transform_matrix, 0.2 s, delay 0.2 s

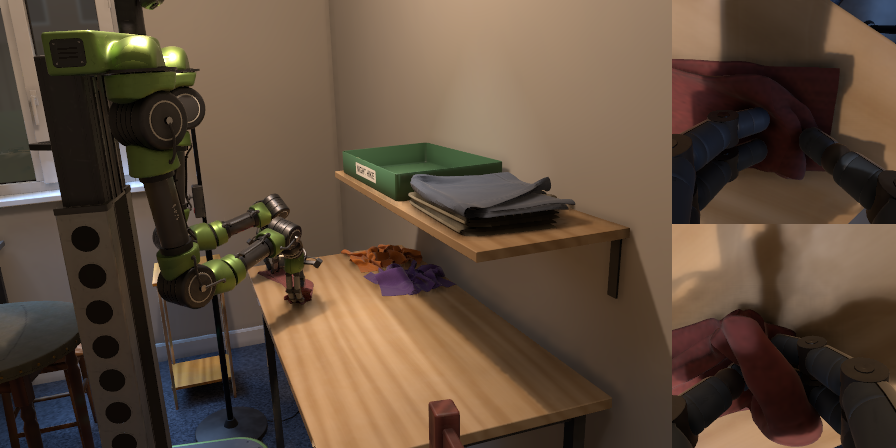R 366 124 20, 0 0 -100, -34 -94 0, 3, tips 0 -20 144, 12 -1 146, -12 0 145. L 296 414 20, 4 1 -100, -53 85 -1, 19, tips 0 19 145, 12 -18 146, -12 -18 146. Base. Camera 322 -1433 670, 11 96 -27, 99 -13 -6
right matrix: 0.941 -0.337 0.001 0.366 -0.337 -0.941 0.003 0.124 -0.001 -0.003 -1.000 0.020; gripper: 0.003; thumb: 0.000 -0.020 0.144; index: 0.012 -0.001 0.146; middle: -0.012 0.000 0.145
left matrix: -0.850 -0.525 0.038 0.296 -0.525 0.851 0.008 0.414 -0.037 -0.013 -0.999 0.020; gripper: 0.019; thumb: 0.000 0.019 0.145; index: 0.012 -0.018 0.146; middle: -0.012 -0.018 0.146
base: 0.000 0.000 0.000

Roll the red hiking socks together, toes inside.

right matrix: 0.941 -0.338 0.000 0.385 -0.338 -0.941 -0.001 0.078 0.000 0.001 -1.000 0.020; gripper: 0.000; thumb: 0.000 -0.010 0.141; index: 0.012 -0.007 0.142; middle: -0.012 -0.006 0.142
left matrix: -0.864 -0.499 0.068 0.314 -0.499 0.866 0.012 0.368 -0.065 -0.024 -0.998 0.018; gripper: 0.023; thumb: 0.000 0.019 0.146; index: 0.012 -0.020 0.148; middle: -0.012 -0.021 0.147
